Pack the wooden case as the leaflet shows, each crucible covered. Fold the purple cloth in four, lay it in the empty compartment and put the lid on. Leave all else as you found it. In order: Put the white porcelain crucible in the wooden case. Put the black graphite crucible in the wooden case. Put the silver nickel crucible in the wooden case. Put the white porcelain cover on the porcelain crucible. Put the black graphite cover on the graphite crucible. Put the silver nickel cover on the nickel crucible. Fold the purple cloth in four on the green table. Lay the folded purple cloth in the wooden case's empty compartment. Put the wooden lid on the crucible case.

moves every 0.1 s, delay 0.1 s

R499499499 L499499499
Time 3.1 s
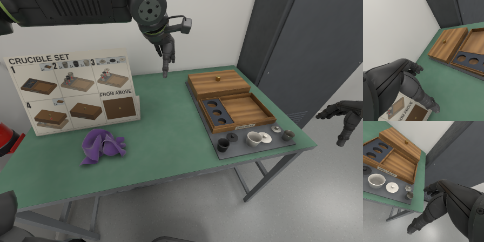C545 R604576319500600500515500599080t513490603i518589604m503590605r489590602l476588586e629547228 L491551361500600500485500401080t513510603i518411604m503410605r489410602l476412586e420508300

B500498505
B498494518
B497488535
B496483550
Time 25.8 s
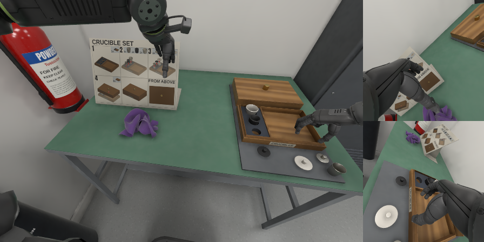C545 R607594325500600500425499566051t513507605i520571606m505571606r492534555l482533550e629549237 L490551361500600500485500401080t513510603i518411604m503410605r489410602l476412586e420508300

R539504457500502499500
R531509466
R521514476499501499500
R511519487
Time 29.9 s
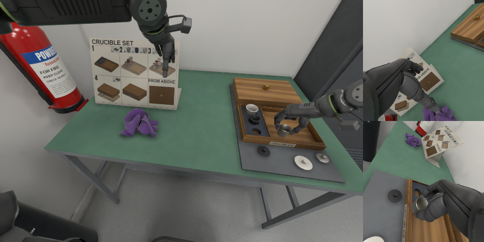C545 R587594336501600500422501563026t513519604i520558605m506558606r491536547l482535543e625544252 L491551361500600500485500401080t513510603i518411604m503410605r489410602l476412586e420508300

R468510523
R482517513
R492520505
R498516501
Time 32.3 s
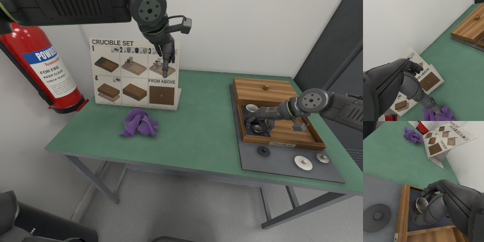C545 R574607346500600500421499562050t512508604i520570605m505570605r491534552l482533548e620547265 L491551361500600500485500401080t513510603i518411604m503410605r489410602l476412586e420508300

Rt501515499i500493500m500494499r500501500l500500499
Rt501520497i499491500m500490499r500500497
Rt500498500i500501500m500499500r500500501l500500501
Rt500492501i500503500m500503501r500500502
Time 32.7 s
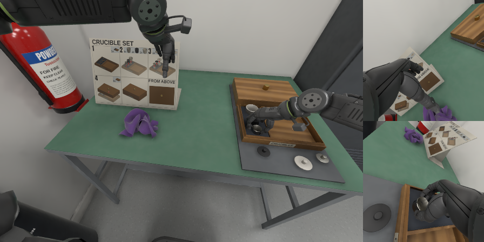C545 R574607345500600500421500562031t513519604i519563605m505563604r492534553l482533548e620547266 L491551361500600500485500401080t513510603i518411604m503410605r489410602l476412586e420508300

Rt500490501i501505500r500500502
Rt500492500i500502500r500500501
R500495499t500494500
R500486499i500499500
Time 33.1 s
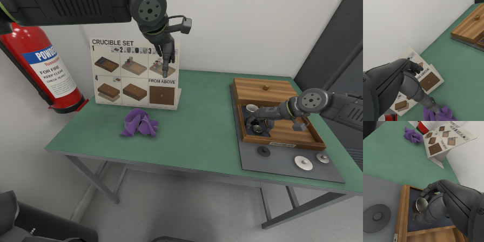C545 R574607345500600500421500562045t513510605i520568605m505567605r492534555l482533550e620547265 L491552361500600500485500401080t513510603i518411604m503410605r489410602l476412586e421508300

R500473498t500501500
R501462497t500503500
R508462490500501499500t500505500i500495500m500495500
R519474479t500505500
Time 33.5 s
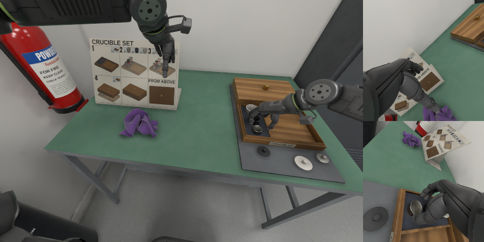C545 R574598345500600500421499562044t513510605i520567605m505567605r492534555l482533550e620545264 L491551361500600500485500401080t513510603i518411604m503410605r489410602l476412586e420508299

R531489468500502500500t500505500i500495500m500495500e516501463
R539500460500503500500t500505500m500497500e518507454
R542505457499504500500t500504500e516510452
R542508455499504500500t500504499i500498499m500498499l501500499
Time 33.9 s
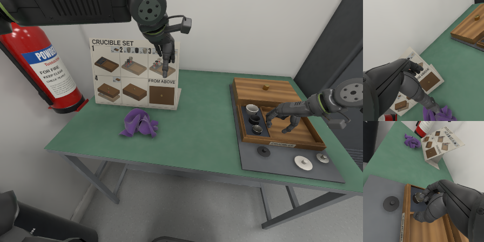C545 R585594334500600501423500564033t513516605i520561605m505561605r492534555l482533550e625544253 L490551361500600500485500401080t513510603i518411604m503410605r489410602l476412586e420508300

R542509456499503500500t500501500i500499500m500499500l501500500
R540509459500503500500t500501500
R534511465m500501500
R524516474499502500500
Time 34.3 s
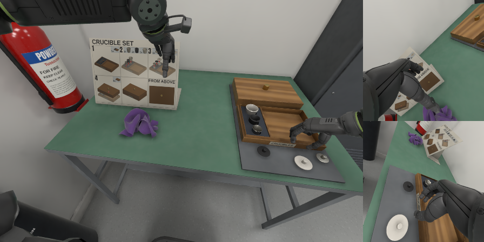C545 R599597320500600501426499567029t513518604i520560605m505560605r492534555l482533550e629550235 L490551361500600500485500401080t513510603i518411604m503410605r489410602l476412586e420508300

R514520483
R507522491
R503518496
R500511498
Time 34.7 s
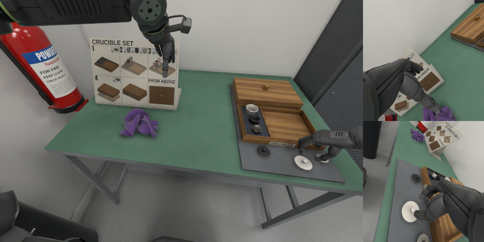C545 R605604314499600500427500568030t513518604i520560605m505561605r492534555l482533550e630553227 L490551361500600500485500401080t513510603i518411604m503410605r489410602l476412586e420508300

hold
hold
hold
R499506500
R498512500t500503500i500497500m500498500
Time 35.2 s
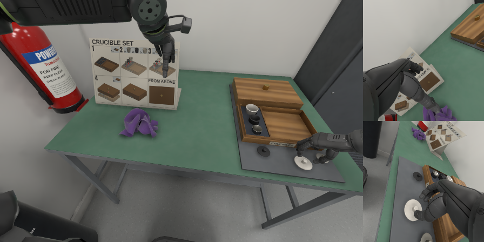C545 R605606314500600500427500568030t513518604i520560605m505561605r492534555l482533550e630553227 L491551361500600500485500401080t513510603i518411604m503410605r489410602l476412586e420508300

R498516500t500505500i500495500m500496500
R498514499i500495500m500496500
R499509499t500504500i500495500m500496500
R499504499t500504500i500495500m500496500
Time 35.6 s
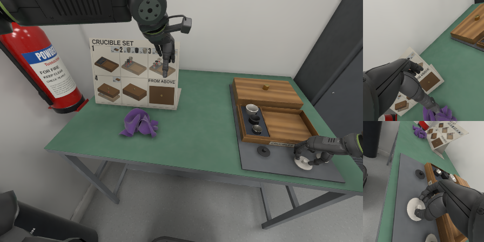C545 R605611314500600500427500568022t513522604i520556605m505558605r492534555l482533550e630554228 L491551361500600500485500401080t513510603i518411604m503410605r489410602l476412586e420508300

Ri500495500m500496500
Rt499504500i500495500m500496500
Rt500505500i500495500m500496500
Rt500505500i500495500m500496500
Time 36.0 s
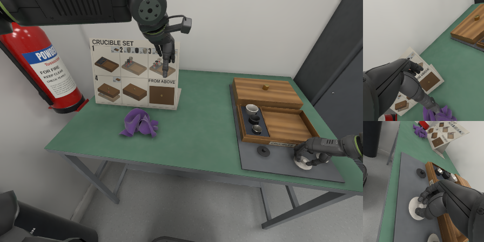C545 R605612315500600500427500568014t513525605i520550605m505553605r492534555l482533550e630554228 L491551361500600500485500401080t513510603i518411604m503410605r489410602l476412586e421508300

Rt500506500i500494500m500496501
Rt500501499i500495499m500496500
Ri500496499m500495500
Rt500505498i499498499m500499499
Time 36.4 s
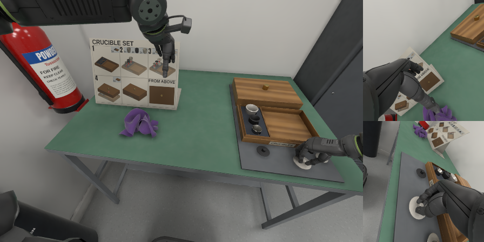C545 R605612315500600500427500568007t513527605i520544606m505548606r492534555l482533550e630554229 L491551361500600500485500401080t513510603i518411604m503410605r489410602l476412586e421508300

Rt500511498i499498500m500498499r500500499l500500499
R500498499t501516496i499496499m500497498r500500497l500500498
R499489499t501516496i499494498m500495498
R499476500t501514496i498494497m500493497l501500498
